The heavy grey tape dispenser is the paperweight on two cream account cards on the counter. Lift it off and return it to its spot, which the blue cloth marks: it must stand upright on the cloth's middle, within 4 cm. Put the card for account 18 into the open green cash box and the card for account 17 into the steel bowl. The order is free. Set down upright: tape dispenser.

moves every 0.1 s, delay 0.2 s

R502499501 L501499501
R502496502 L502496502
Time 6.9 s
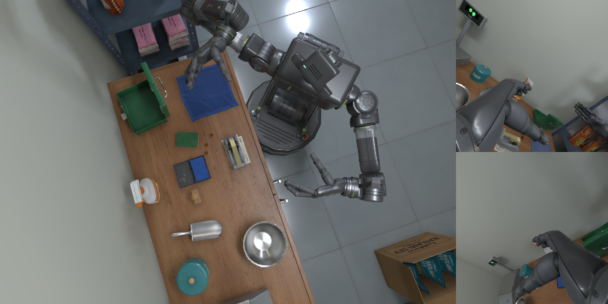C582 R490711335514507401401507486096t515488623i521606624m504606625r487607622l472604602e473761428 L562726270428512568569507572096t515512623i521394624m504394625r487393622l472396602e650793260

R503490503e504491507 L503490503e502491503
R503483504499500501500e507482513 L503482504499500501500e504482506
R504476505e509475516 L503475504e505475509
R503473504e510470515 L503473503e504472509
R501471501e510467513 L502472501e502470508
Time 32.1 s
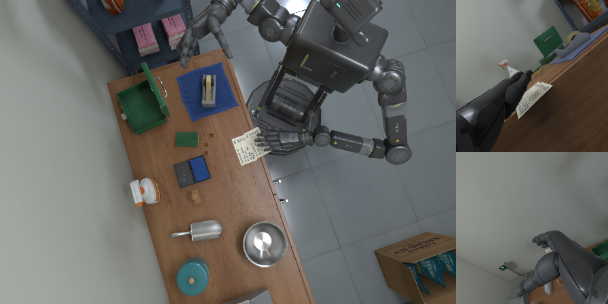C582 R491674336514508401401506486096t515488623i521606624m504606625r487607622l472604602e485713446 L554825311441581496581559506028t555396575i527356597m504350606r482355597l460378585e678796296

Lt519519511i498510510m500502501r501502503l500500501
Lt522547530i496518517m500518512r502511511l502502503
Lt500575544i496526521m500534517r504525519l506509511
Lt457590540i496526517m500537514r504530519l510514514
Lt445572522m499523506r503524513l510515513
Lt458544504i499511505m500512502r502515506
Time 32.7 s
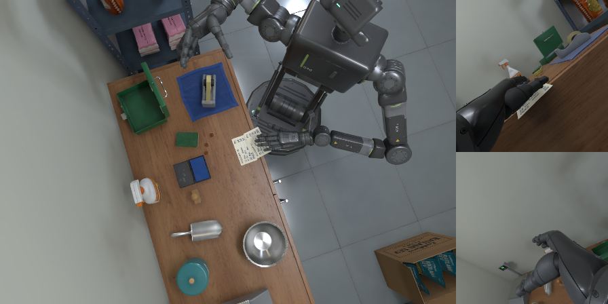C582 R491674336514508401401506486096t515488623i521606624m504606625r487607622l472604602e485713446 L554825311441581496581559506052t577438602i523373613m504368619r484366608l462380589e678796296

Lt481520497
Lt493508498m500502500l501502501
L501500500500499502500t493493501i500506502m500506500r500507501l501504503
L501500501499498505500t494489501i500511501m500511500r500512500l501508504
L501499502498496510500t496489501i500511501m500512500r500512500l501508504
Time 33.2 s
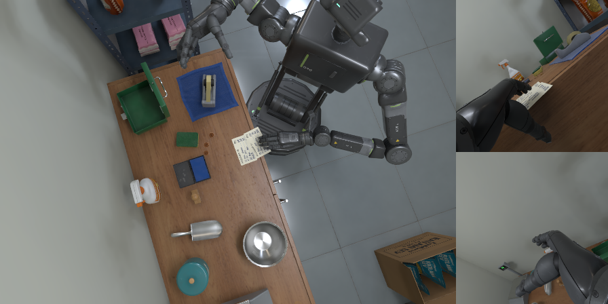C582 R491674336514508401401506486096t515488623i521606624m504606625r487607622l472604602e485713446 L554825311441581496581559506096t521512623i521394624m504394625r488392621l471396602e678796296

L501498502498493515500t499489500i500511500m500512500r500511500
L502498503497492517500t500490500i500511500m500512500r500512500l500505502
L502499503496492518500t500490500i500511500m500512500r500512500l500509503
L502500502496491518500t500490500i500510500m500512500r500512500l500513503
L502501502497491518500t500490500i500511500m500512500r500512500l500516502
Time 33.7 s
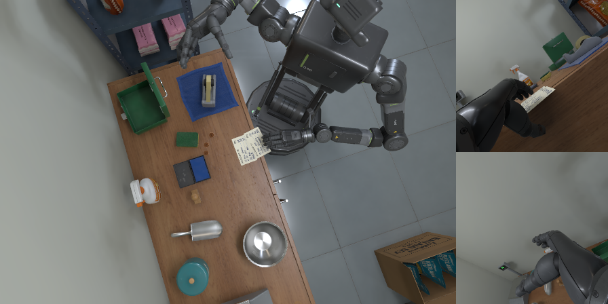C582 R491674336514508401401506486096t515488623i521606624m504606625r487607622l472604602e485713446 L553824312428568488567573510070t515495625i521410626m504410625r488410622l472405607e683809315

L501502502496492517500t500491500i500512500m500512500r500512500l500513500
L500503501496492517500t500491500i500512500m500512500r500512500l500511500e461512589
L497505499496494518500t500490500i500506500m500505500r500505500l500505500
L494508497495497519500t500498500m500501500r500504500l500506500
L490508495494499518500t501490498i500508499m500504499
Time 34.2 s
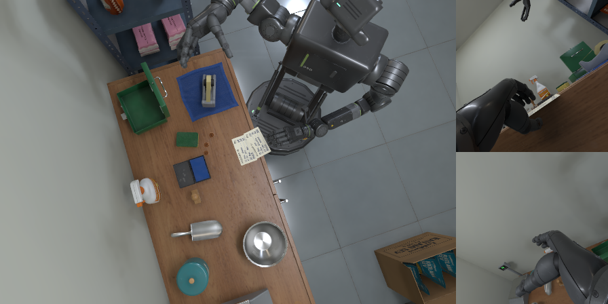C582 R491673336514507401401506486096t515488623i521606624m504606625r487607622l472604602e485713446 L553823313413541473540591512037t515481625i521428626m504429625r488429622l472426609e673823362

L488507494495500515500t500498500i500503500m500502500l500502500
L486504494497500511500t500492498i500504499m500502499l501501500
L484501494t501484496i500507498m500504499e483504489
L486500495t500501500i500499500m499500500e493504487
Lm500499501
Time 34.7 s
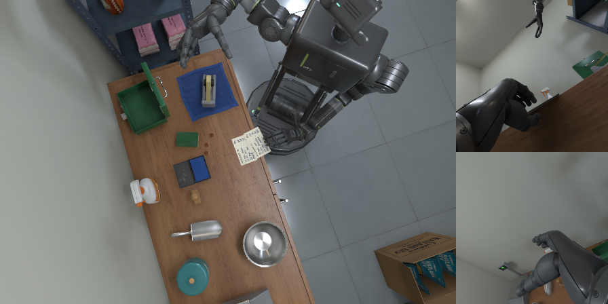C582 R490674336514508401401506486096t515488623i521606624m504606625r487607622l472604602e485713445 L548826311406513468513599505023t515472624i521435625m504434625r488433622l472431609e653826373

L499500498t499509502m500498501
hold
Li500499500
Lt500498500i500502500m500503500r500503500l500503500
Lt500496500i500505500m500505500r500505500l500505500
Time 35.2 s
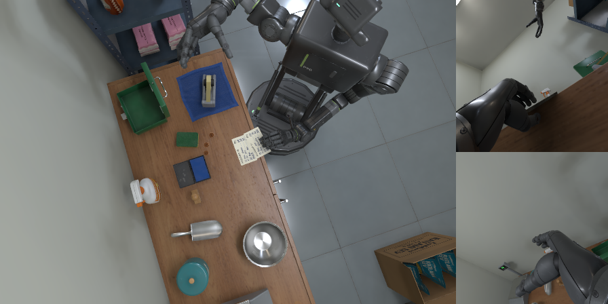C582 R491674336514508401401506486096t515488623i521606624m504606625r487607622l472604602e486713446 L544826310406512468512599504023t515472624i521434625m504434625r488433622l473431609e651827369

Lm500505500r500505500l500505500
Lt500497500i500505500m500505500r500505500l500505500
Lt500497500i500505500m500505500r500505500l500505500
Lt500497500i500505500m500505500r500505500l500505500
Lt500497500i500505500m500505500r500505500l500505500
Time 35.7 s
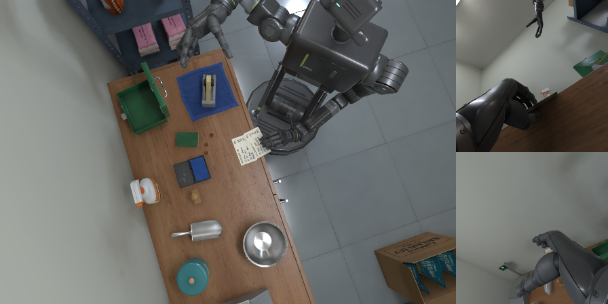C582 R491674336514508401401506486096t515488623i521606624m504606625r487607622l472604602e485713446 L544826310406512468512599505013t515468624i521440625m504440625r488439622l473438609e651827369

Lt500497501i500505500m500505500r500505500l500505500
Lt500497501i500505500m500505500r500505500l500505500
Lt500496500i500505500m500504500r500504500
Lt500497499i500502499m500501499r500505500l500504500
Lt500492497i499504498m500503498r500505500l500505500
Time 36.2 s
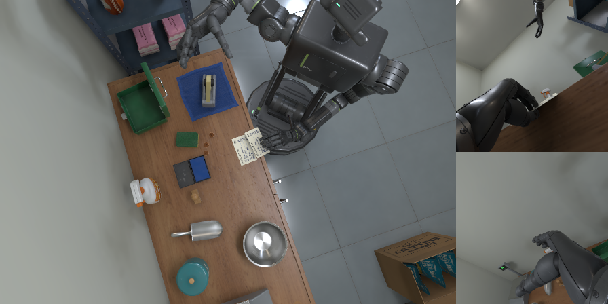C582 R491674336514508401401506486096t515488623i521606624m504606625r487607622l472604602e485713446 L544826310406512468511599504003t515464625i521447626m504447626r488447622l472446609e651827369

Lt501486495i499508496m500505497
Lt502483494i499508496r500503498
L500500498i500507496r501504498
L501491498e507500498
L502478498501499499500i500508496e513499497
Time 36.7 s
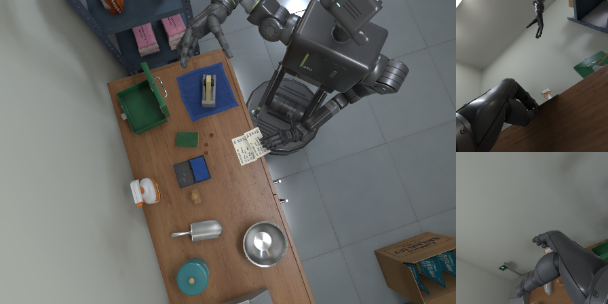C582 R491674336514507401401506486096t515488623i521606624m504606625r487607622l472604602e485713445 L545825310406512468511599504000t515461624i520449626m504448625r487450622l472451609e651827369

L501462496503495497500t501487495e513498504
L501450494505490495500t501487495i498511496m501505498e508497512
L501446488507487493500e501498511
L501448480508485493500
L500458466508485493500
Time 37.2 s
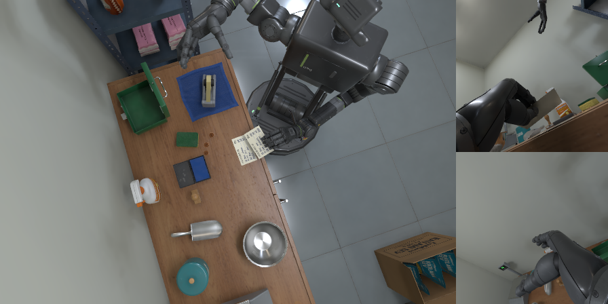C582 R491674336514508401401506486096t515488623i521606624m504606625r487607622l472604602e485713445 L545809308410519460516598510000t516459623i521447626m504450625r488452622l472451609e656826370

L500470454508486492500i500512495m500503499
L500480447507487492500
L500486445507487493500
L500488444507487494500
L499488445507487494500e474497458
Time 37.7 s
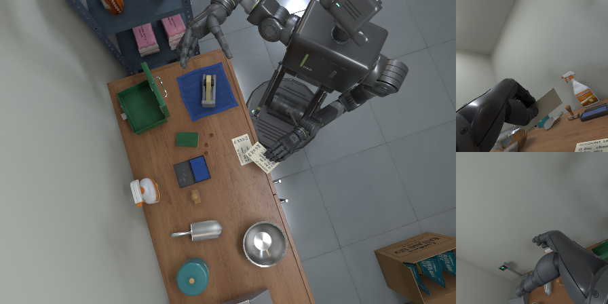C582 R490674335514508401401506486096t515488623i521606624m504606625r487607622l472604602e485713445 L545793288426537444525593528000t516459623i520448626m504450625r488452621l472451609e650828360

L499488445506488493500
L499488445506488493500e480490449
L499489444506488493500e485485441
L500489444506488494500t500488496m500503498e491478436
L500490444506488494500e495472435
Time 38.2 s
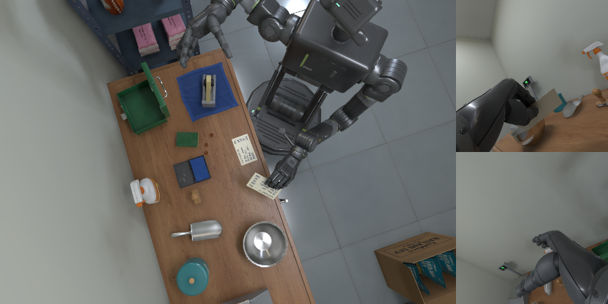C582 R490674336514507401401506486096t515488623i521606624m504606625r487607622l472604602e485713446 L545787259444551435527586544000t516459623i521448626m504450625r488452621l472451609e638826336

L500492444506490494500e498467439
L500496444505491495500e502463443
L501499444504493496500e501465454
L502502444503494497500e495472468
L502503447502495498500
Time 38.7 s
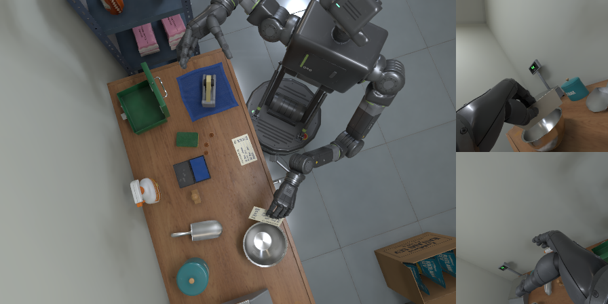C582 R490674335514508401401506486096t515488623i521606624m504606625r487607622l472604602e485713446 L545784230463563431526578557000t516459624i521448626m504450625r488452621l472451609e636811304

L501504459502497498500
L500503471501498499500
L500501485
L501500495500500500500
hold
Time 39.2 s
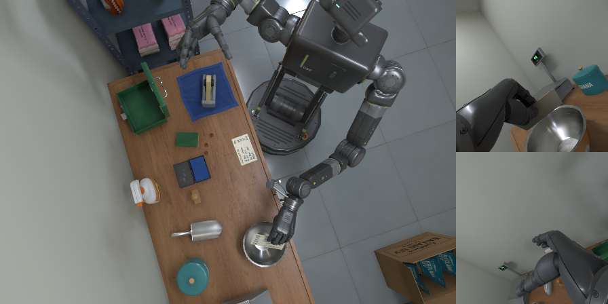C582 R490674335514508401401506486096t515488623i521606624m504606625r487607622l472604602e485713446 L546786208470566431524575562000t516459624i521448626m504450625r488452621l472451609e632800293

hold
hold
hold
L499509497
L499519493
L499527491
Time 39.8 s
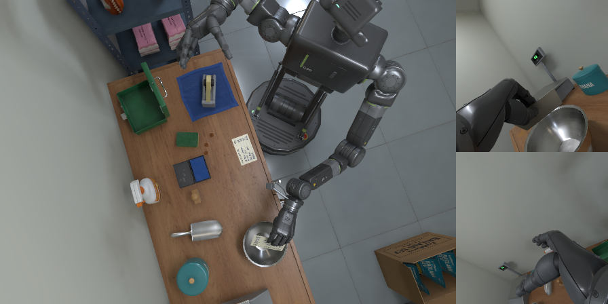C582 R490674335514508401401506486096t515488623i521606624m504606625r487607622l472604602e485713446 L546786208470566431525575561000t516459624i521448626m504450625r488452621l472451609e632800293

L500528492
L500525495
L501519498e500503504
L501511500t499488495i499512494m500502499e501501501
Le501501500
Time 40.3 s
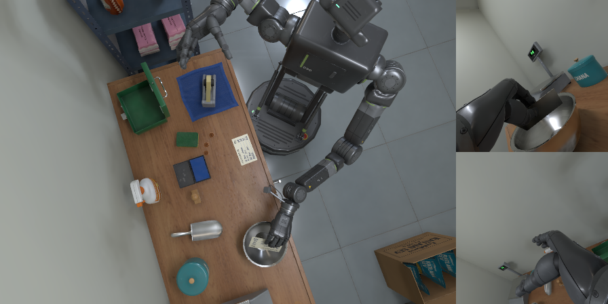C582 R490674335514508401401506486096t515488623i521606624m504606625r487607622l472604602e485713446 L545799204470566431525575561000t516459624i521448626m504450625r488452621l472451609e630802296

hold
hold
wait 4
L502499500
hold
hold
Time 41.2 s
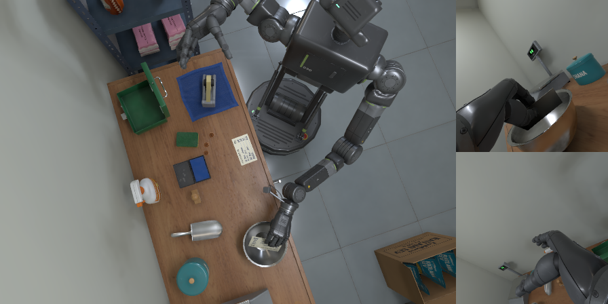C582 R490674335514508401401506486096t515488623i521606624m504606625r487607622l472604602e485713446 L545801204470566431525575561000t515459623i519448625m504450625r488452621l472451609e630803296

hold
Lt500492497i500510496m500501499
Lt500497499i500503499m500501500r500501500
Lt500501500i500499500m500499500r500499500
Lt500501500i500499500m500499500r500498500l500498500
Lt500502500i500498500m500498500r500497500l500497500
Lt500502500i500498500m500497500r500497500l500496500
